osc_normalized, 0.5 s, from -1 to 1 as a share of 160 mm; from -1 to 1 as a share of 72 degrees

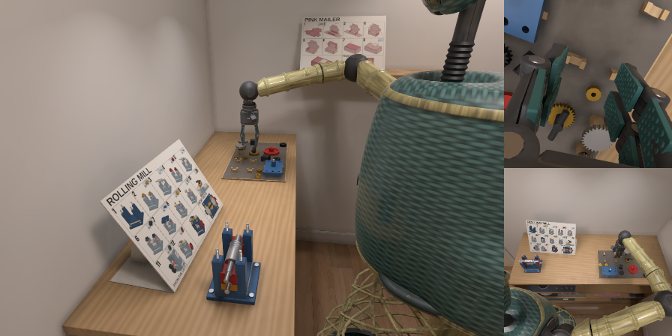R 784 -295 137, -1 1 -100, 85 52 0, 47. Base. Camera 43 771 624, 51 -74 -44, -83 -56 -1

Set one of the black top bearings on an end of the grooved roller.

[0.446, -0.741, -0.112, 0.001, -0.002, 0.020, 0.16, 0.000, 0.000, 0.000]
